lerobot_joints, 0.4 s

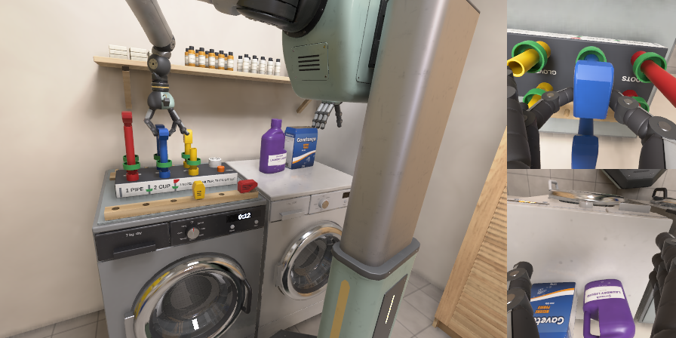R joints -24 110 19 143 -72 6 61, 325 -351 302, 0 0 -100, 0 100 0, 126, tips 0 -75 145, 23 74 147, 0 74 147, -23 74 147. L joints 106 35 -125 83 -65 15 39, 605 276 248, 2 0 -100, 16 99 0, 30, tips 0 24 144, 23 -86 142, 0 -24 147, -23 -79 145. Torso joints 926. Base. Camera -321 548 409, 75 -58 -30, -59 -80 6
{"right_j1.pos": -23.7, "right_j2.pos": 110.4, "right_j3.pos": 18.8, "right_j4.pos": 142.6, "right_j5.pos": -71.7, "right_j6.pos": 6.3, "right_j7.pos": 61.1, "right_grip.pos": 100, "right_thumb_x.pos": 0.0, "right_thumb_y.pos": -75.3, "right_thumb_z.pos": 145.1, "right_index_x.pos": 23.0, "right_index_y.pos": 73.7, "right_index_z.pos": 146.7, "right_middle_x.pos": 0.0, "right_middle_y.pos": 73.7, "right_middle_z.pos": 146.7, "right_ring_x.pos": -23.0, "right_ring_y.pos": 73.7, "right_ring_z.pos": 146.7, "left_j1.pos": 106.2, "left_j2.pos": 34.9, "left_j3.pos": -124.7, "left_j4.pos": 83.3, "left_j5.pos": -65.3, "left_j6.pos": 15.3, "left_j7.pos": 39.0, "left_grip.pos": 24, "left_thumb_x.pos": 0.0, "left_thumb_y.pos": 24.3, "left_thumb_z.pos": 144.5, "left_index_x.pos": 23.0, "left_index_y.pos": -86.2, "left_index_z.pos": 141.9, "left_middle_x.pos": 0.0, "left_middle_y.pos": -23.8, "left_middle_z.pos": 146.5, "left_ring_x.pos": -23.0, "left_ring_y.pos": -79.1, "left_ring_z.pos": 144.8, "t1.pos": 925.7, "forward.pos": 0.0, "left.pos": 0.0, "turn_left.pos": 0.0}

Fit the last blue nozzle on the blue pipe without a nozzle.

{"right_j1.pos": -23.5, "right_j2.pos": 110.3, "right_j3.pos": 18.8, "right_j4.pos": 142.7, "right_j5.pos": -71.8, "right_j6.pos": 6.3, "right_j7.pos": 61.1, "right_grip.pos": 100, "right_thumb_x.pos": 0.0, "right_thumb_y.pos": -75.3, "right_thumb_z.pos": 145.1, "right_index_x.pos": 23.0, "right_index_y.pos": 73.6, "right_index_z.pos": 146.8, "right_middle_x.pos": 0.0, "right_middle_y.pos": 73.6, "right_middle_z.pos": 146.8, "right_ring_x.pos": -23.0, "right_ring_y.pos": 73.6, "right_ring_z.pos": 146.8, "left_j1.pos": 106.0, "left_j2.pos": 34.9, "left_j3.pos": -124.7, "left_j4.pos": 83.3, "left_j5.pos": -65.2, "left_j6.pos": 15.2, "left_j7.pos": 39.0, "left_grip.pos": 31, "left_thumb_x.pos": 0.0, "left_thumb_y.pos": 30.1, "left_thumb_z.pos": 144.5, "left_index_x.pos": 23.0, "left_index_y.pos": -90.2, "left_index_z.pos": 139.2, "left_middle_x.pos": 0.0, "left_middle_y.pos": -29.4, "left_middle_z.pos": 146.3, "left_ring_x.pos": -23.0, "left_ring_y.pos": -84.2, "left_ring_z.pos": 141.9, "t1.pos": 925.6, "forward.pos": 0.0, "left.pos": 0.0, "turn_left.pos": 0.0}
